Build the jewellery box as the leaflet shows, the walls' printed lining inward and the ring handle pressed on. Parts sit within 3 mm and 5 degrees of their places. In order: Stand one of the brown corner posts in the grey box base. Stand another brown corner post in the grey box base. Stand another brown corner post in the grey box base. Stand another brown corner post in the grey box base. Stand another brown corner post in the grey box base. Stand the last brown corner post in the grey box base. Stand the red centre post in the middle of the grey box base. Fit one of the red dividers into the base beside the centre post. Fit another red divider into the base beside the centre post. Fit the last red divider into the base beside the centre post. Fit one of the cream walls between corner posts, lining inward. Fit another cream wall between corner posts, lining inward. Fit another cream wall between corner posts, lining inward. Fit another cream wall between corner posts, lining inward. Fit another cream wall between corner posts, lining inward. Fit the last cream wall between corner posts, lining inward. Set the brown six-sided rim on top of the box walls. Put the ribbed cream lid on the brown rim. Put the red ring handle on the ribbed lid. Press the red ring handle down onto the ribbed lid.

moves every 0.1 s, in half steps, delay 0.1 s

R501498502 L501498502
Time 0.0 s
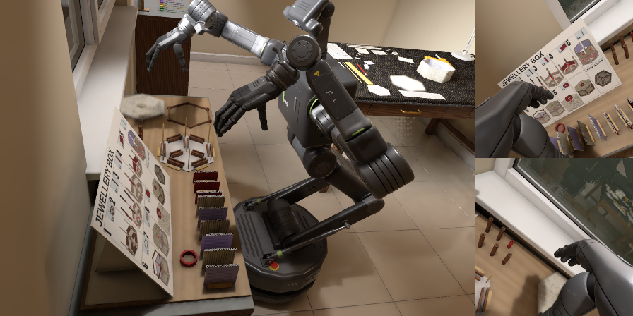C537 R457631525500600500403500477096t515488623i521606624m504606625r487607622l472604602e491611605 L517616425500600500597500523096t515512623i521394624m504394625r487393622l472396602e592611389

hold
Li501500500r500511501l500502501
Li502500500m501500500r500542494l502524507
Li502500500m502500500r502564467l506554496
Lr503552448l507562468
Lr502523455l504538454
Lr501503476l502512462
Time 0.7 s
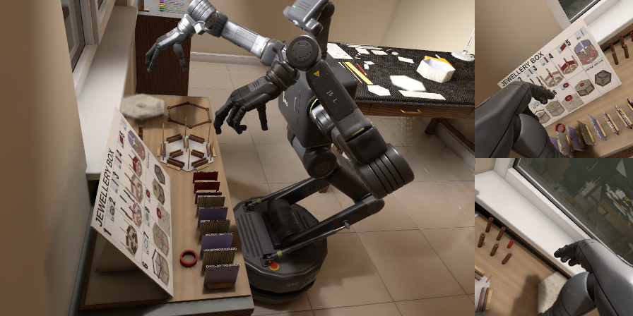C537 R457631525500600500403500477096t515488623i521606624m504606625r487607622l472604602e491611605 L517616425500600500597499523096t515512623i523394624m506394625r489457592l477449598e592611389

Ll500500484
Lr500500497l501500495
Lr500500498
Ri501500500r500489501l500498501
Ri502500500m501500500r500458494l502476507 Ll500500499
Rm502500500r502436467l506446496
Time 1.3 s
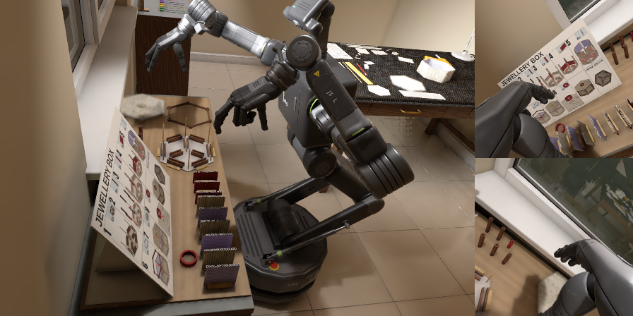C537 R457631525500600500403500477096t515488623i521606624m504606625r487604622l472604603e491611605 L517616425500600500597499523096t515512623i523394624m506394625r490460567l479461560e592611389

Rm502500500r503448447l507438468
Ri501500500r502476456l504462454
Rl502488462
Rl500500484
Rr500501495l501500494
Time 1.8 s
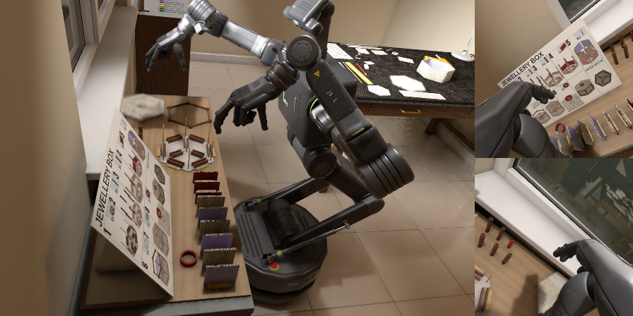C537 R457631525500600500403500477096t515488623i524605624m506606625r490540571l478539565e491611605 L517616425500600500597499523096t515512623i523394624m506394625r490460566l479461560e592611389

Rr500500498l500500498 B499505499
Rr500500498 B498516495
Rr500500498 B496530490
Rr500500498 B495542486
B494548485
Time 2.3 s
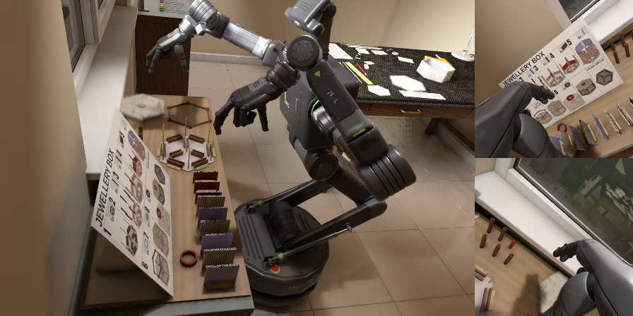C537 R459631523500600500402500479096t515488623i524605624m506606625r490540567l478539560e494611600 L517616422501600500598499521096t515512623i523394624m506394625r490460566l479461560e592611383

B494548485
B495540487
B497528491
B499512496
hold
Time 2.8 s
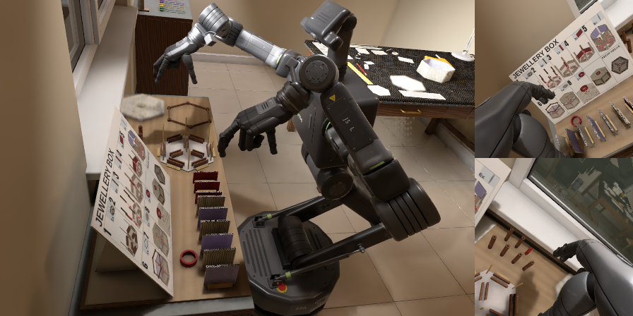C537 R467631506500600501401500484096t515488623i524605624m506606625r490540566l478539560e505611584 L520617402500600501599500516096t515512623i523394624m506394625r490460566l479461560e592611362

hold
hold
hold
hold
hold
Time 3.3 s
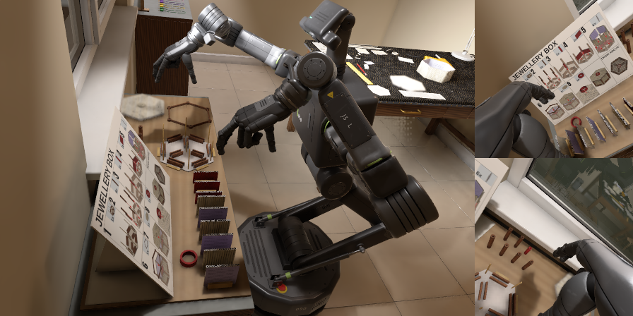C537 R466631507500600500401500484096t515488623i524605624m506606625r490540566l478539560e505611584 L520616403501600500599499516096t515512623i523394624m506394625r490460566l479461560e592611362

hold
hold
R493510502t500505501i500492501m500495500 L497498518500508500500t500495501i501508501m500505500
R482524497t500510501i500486501m500489500 L490498535500516500500t500490501i501514501m500511500
R464548494t500511501i500486501m500488500 L480498565500532500500t500489501i500514501m500512500
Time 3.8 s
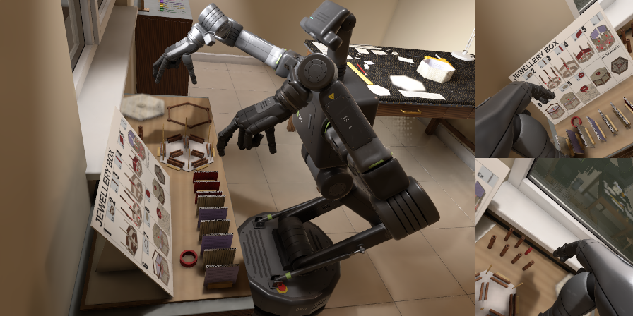C537 R466632507500600500401500484096t515489623i524603625m506605625r490540566l478539560e505611584 L520616403500600500599499515096t515511623i523396625m506395625r490460566l479461560e592611362

R452564495t500513500i500489500m500488500 L469498589500544500500t500487500i500512500m500512500
R443578495t500512500i500489500m500488500 L465506604500554500500t500488500i500511500m500512500
R439580494t500513500i500489500m500488500 L465518604499558502500t500487500i500511500m500512500e448476517
R438582491t500513500i500489500m500488500 L471542592499562502500t500487500i500511500m500512500
R441580490t500512500i500488500m500488500 L478566573501564502500t500488500i500512500m500512500
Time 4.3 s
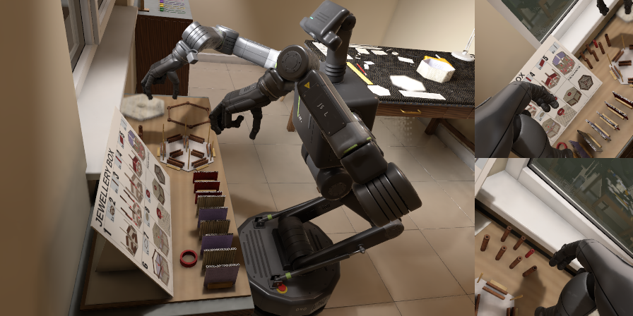C537 R454648505501600501401501484061t515508624i524582626m506586625r490540566l478539560e503620582 L512618424501600500598499478061t515492624i524418626m506414625r490460566l479461560e581605365

R442580490t500510500i500488500m500488500e491536481 L486592550502562501500t500490500i500512500m500512500
R446574491t500509500i500489500m500488500 L491606533502560501500t500491500i500511500m500512500
R456556494t500509500i500494500m500493500 L494616523500558500500t500491500i500506500m500507500
R472538496t500508500i500496500m500495500 L495618519500556500500t500492500i500504500m500505500e491544493
R486516498t500503500m500496500 L497614518500554500500t500497500m500504500e486540496
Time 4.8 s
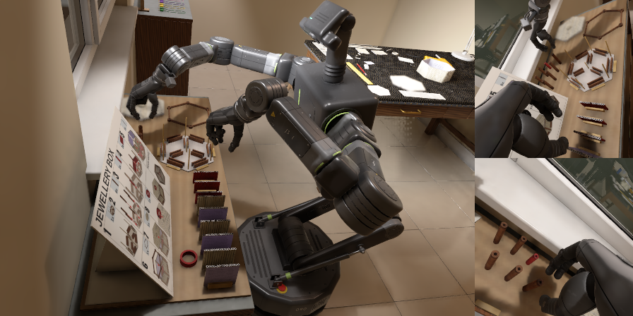C537 R439668502501600501401501484026t515525624i524566626m506568625r490540566l478539560e500630576 L508644436501600499570499429026t515475624i524435626m506433625r490460566l479461560e575615364

Rt500499500m500499500 L498604516501550502500t500501500m500501500e481532503
R501500502t500506499i500496499m500496499r500501499l501501499 L498580514501540502500t500494499i499504499m500504499r500500499l500499499e481526503
Rt500502500i500500499m500499500r500501500l501500500 L499552510499528502500t500498500i500500499m500501500l500499500e482518503
Rt500505499i500498499m500497499 L500528506500514500500t500495499i500502499m500503499
Rt500499500i500502500m500501500 Lt500501500i500498500m500499500
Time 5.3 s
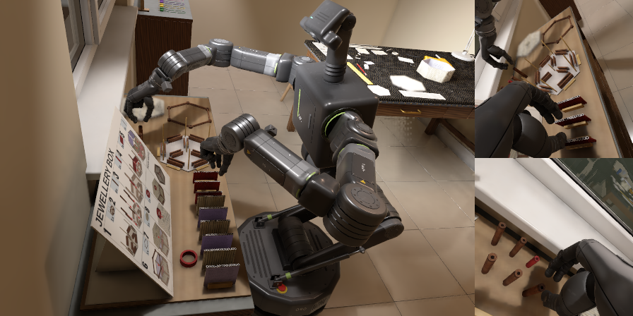C537 R438670502500600500401500484018t515530624i524563625m506564625r490541566l479539559e500631576 L507664439500600500542500409018t515470624i523438625m506436625r490460566l478461559e571621364

hold
hold
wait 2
R501498502
R503496503 L501494502
L503494503
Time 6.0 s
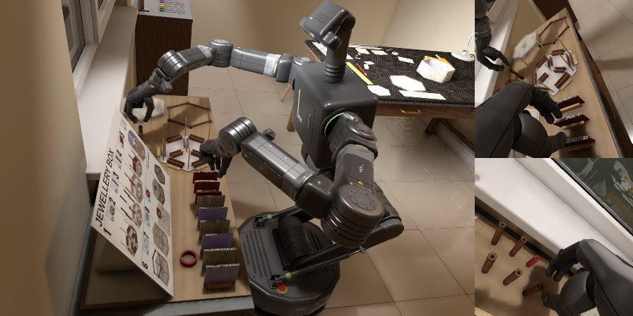C537 R438669502500600500401500484020t515529624i524564625m506564625r490541566l479539560e500630576 L507665439500600500541500409020t515471624i523436625m506436625r490460566l478460560e571622364

hold
hold
hold
R500512500
R501528498498498501500t500502500i500499500m500498500
R501550498t500504500i500496500m500496500
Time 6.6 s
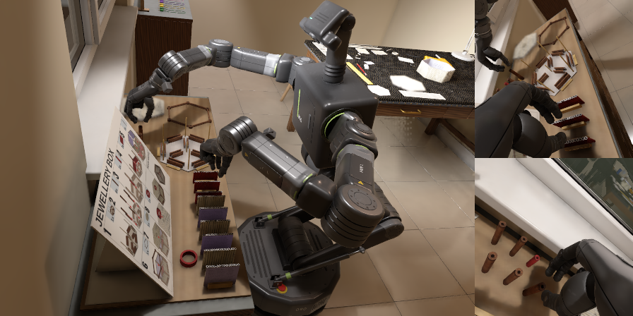C537 R438671502500600500401500484020t515529624i524564625m506564625r490541566l479539560e500631576 L507664440500600500541500409020t515471624i523436625m506436625r490460566l478460560e571621364

R500558500m500496500
R501558502t500503500i500496500m500496500
R501542502t500503500i500496500m500496500
R501522502t500503500i500496500m500496500e501506498
Rt500503500i500496500m500495500
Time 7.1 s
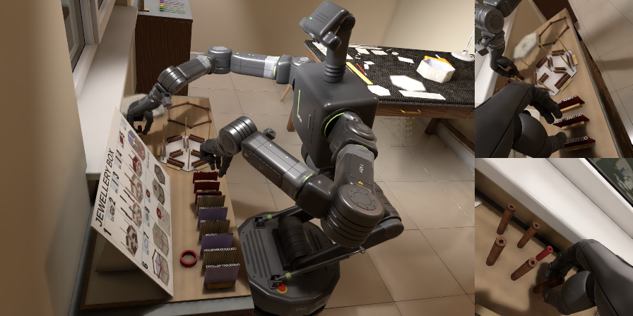C537 R438683502500600500401500483009t515534624i524558625m506558625r490541566l479539560e501638577 L507664440500600500541500409020t515471624i523436625m506436625r490460566l478460560e571621364

Rt500499500i500499500m501500500
Rt500504499m500499499r500500499l500500499
R502500501t500506498r500500497l500500498
Ri499498499m500498499l500500497
Rm500497499r500500497
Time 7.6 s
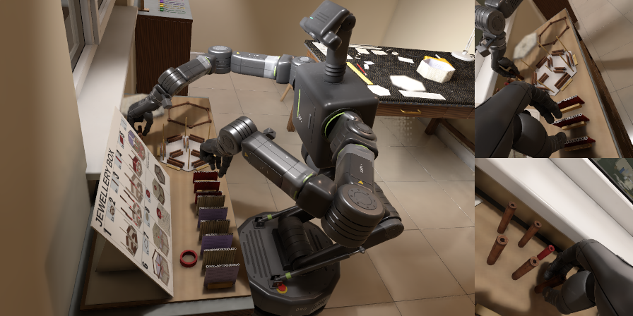C537 R438684502500600499401500483007t515535624i524557625m506558625r490541564l479539558e501637577 L507664440500600500541500409020t515471624i523436625m506436625r490460566l478460560e571621364

R502488501r500500497l501501498
R501472502l501501498
R501446502r500501498l500501498
R503424503
R513408506
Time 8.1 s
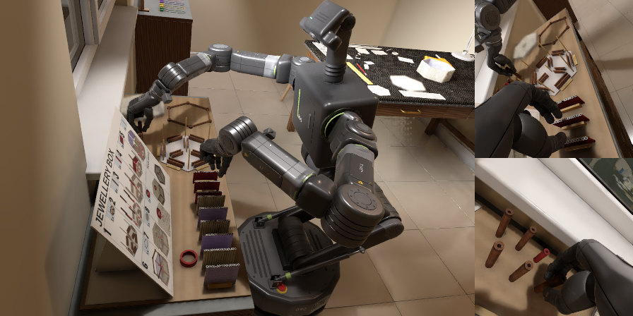C537 R438675502500600499401499483007t515535624i523557625m506557625r490541561l479540555e501634577 L507664440500600500541500409020t515471624i523436625m506436625r490460566l478460560e571621364

R525408513e503454513 L502498501
R547422525
R570440538
R589464545
R600484552
